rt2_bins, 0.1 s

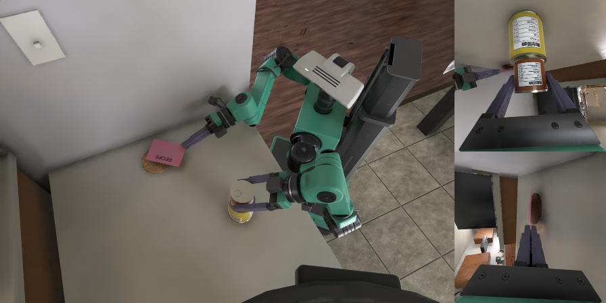R 435 355 49, 61 72 -32, -21 -24 -95, 1. L 205 485 121, 82 17 -55, -20 98 0, 63. Camera 121 781 831, 20 -49 -85, -93 -36 -1

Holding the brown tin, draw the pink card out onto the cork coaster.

0 128 128 127 128 128 128 255 128 128 128 128 128 128 86
